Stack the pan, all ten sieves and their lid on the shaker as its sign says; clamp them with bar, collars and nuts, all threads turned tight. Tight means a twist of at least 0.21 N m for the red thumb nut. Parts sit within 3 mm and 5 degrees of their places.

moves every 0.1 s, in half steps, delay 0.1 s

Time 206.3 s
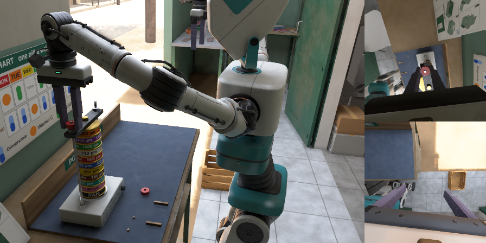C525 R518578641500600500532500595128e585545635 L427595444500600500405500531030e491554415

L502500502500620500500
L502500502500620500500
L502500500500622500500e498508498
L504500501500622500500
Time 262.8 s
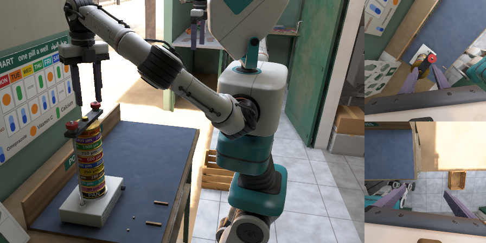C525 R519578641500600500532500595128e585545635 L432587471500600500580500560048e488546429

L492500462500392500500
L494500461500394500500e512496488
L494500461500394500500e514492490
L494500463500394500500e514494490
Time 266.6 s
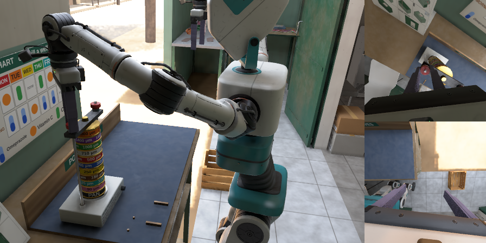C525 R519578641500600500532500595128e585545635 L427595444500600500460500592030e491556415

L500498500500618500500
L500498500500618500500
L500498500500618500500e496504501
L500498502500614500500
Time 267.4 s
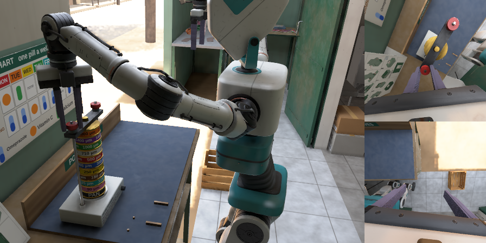C525 R518578641500600500532500595128e585545635 L427595444500600500590500543032e489559414

hold
hold
hold
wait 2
L502500502500520500500
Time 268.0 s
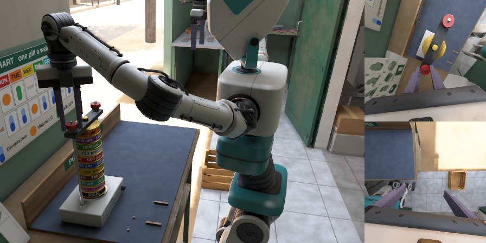C525 R518578641500600500532500595128e585545635 L427595444500600500592500538030e489559414

L502500502500540500500e502496500
L502500500500546500500
L502500502500546500500
L502500502500530500500
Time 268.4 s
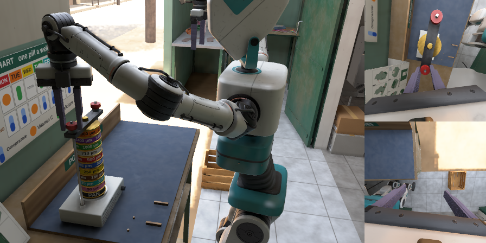C525 R518578641500600500532500595128e585545635 L427595444500600500599500513031e489559414

hold
L502500500500504500500
hold
L502500500500506500500
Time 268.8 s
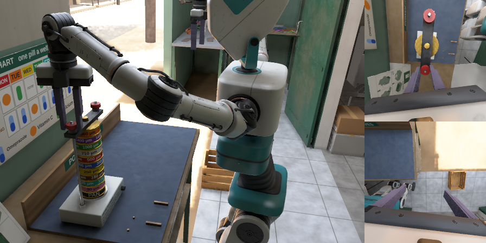C525 R518578641500600500532500595128e585545635 L427595444499600500600501505031e489559414

L502500500500520500500
L502500500500538500500
L502500500500546500500
L502500500498544498500
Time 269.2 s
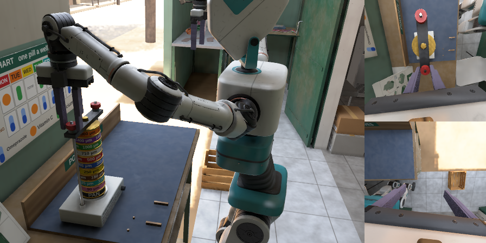C525 R518578641500600500532500595128e585545635 L427595444499600500600501491031e489560414

L502500500498528498500
L502500500500512500500
L502500502
hold
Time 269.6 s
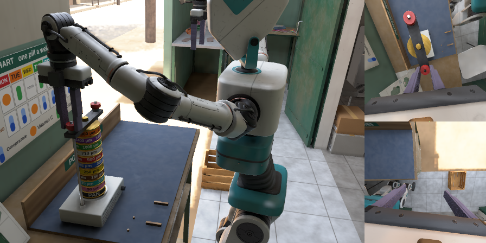C525 R518578641500600500532500595128e585545635 L427595444500600500596500471030e488560414

L502500502500506500500
L502500502500522500500e504494499
L502500502500540500500
L502500500500548500500e506490501
L500500498500546500500
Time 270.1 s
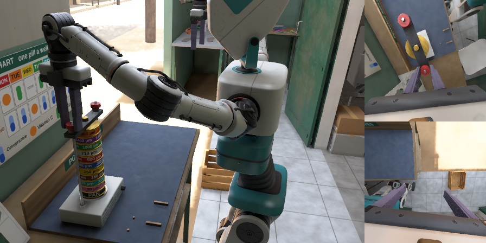C525 R519578641500600500532500595128e585545635 L427595444500600500590500457031e488559414

L500500500500528500500
hold
L500500500500502500500
hold
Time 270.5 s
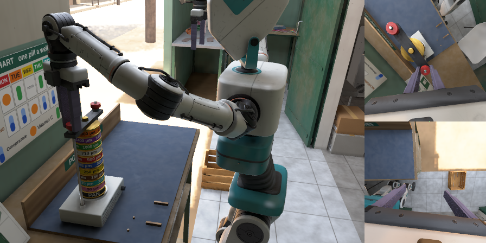C525 R519578641500600500532500595128e585545635 L427595444500600500579500439031e489559414

L500500500500504500500
L500500500500520500500
L500500500500538500500
L500500500500546500500
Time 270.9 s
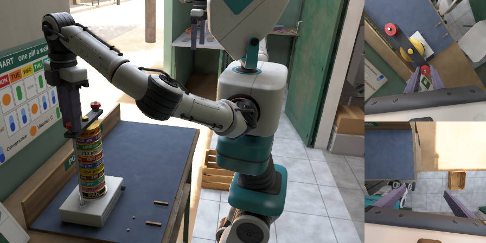C525 R519578641500600500532500595128e585545635 L427595444500600500575500434030e489559414

L500500500500546500500e500498500
L500500500500530500500
hold
hold
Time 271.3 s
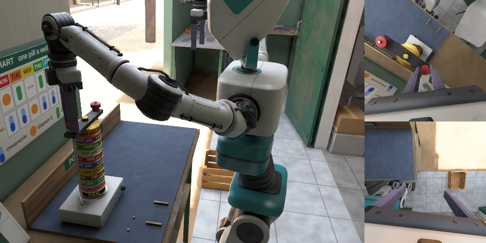C525 R519578641500600500532500595128e585545635 L427595444500600500555500416031e489559414

L500500500500502500533
hold
hold
hold
hold
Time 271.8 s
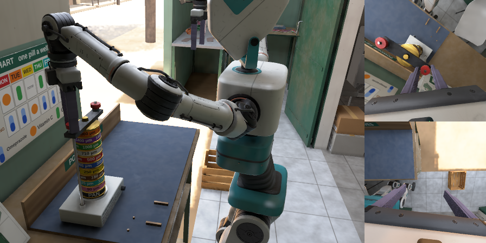C525 R519578641500600500532500595128e585545635 L427595444500600500554500416039e489559414

hold
L502494500
L504470501500498500500
L513446504500496500500e513460518
